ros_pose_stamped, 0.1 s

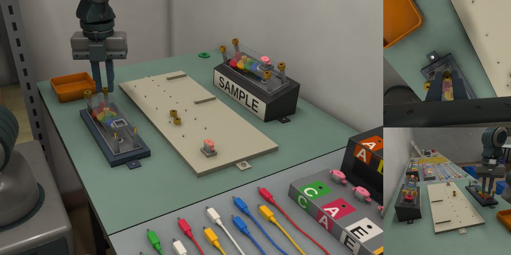R 323 88 893, 0 0 -100, 90 -43 0, 16. Camera 112 -695 1275, 41 74 -53, 88 -48 1
pose: {position: {x: 0.3233, y: 0.0877, z: 0.8927}, orientation: {x: -0.845, y: -0.535, z: -0.001, w: 0.001}}
gripper: {position: 0.0155}

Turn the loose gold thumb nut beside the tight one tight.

pose: {position: {x: 0.3242, y: 0.0876, z: 0.8927}, orientation: {x: -0.844, y: -0.536, z: -0.001, w: 0.001}}
gripper: {position: 0.0255}
